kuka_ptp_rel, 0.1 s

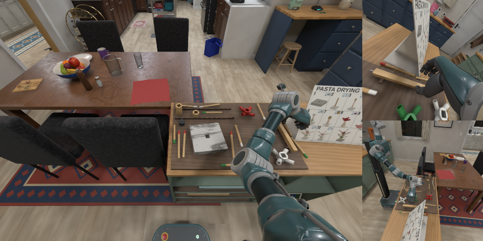R joints 44 9 37 67 125 75 -120, 575 -560 119, 12 -17 -98, -14 -98 15, 42, tips 15 18 124, 21 75 126, 4 76 125, -12 76 122, -28 78 109. Torso joints 751. Base. Head 0 50. Camera 131 -4 668, 64 0 -77, 0 -100 0

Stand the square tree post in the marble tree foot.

PTP_REL {A1 1.19, A2 1.61, A3 0.60, A4 -4.81, A5 0.82, A6 -1.17, A7 -0.33}
GRIP(41.9)
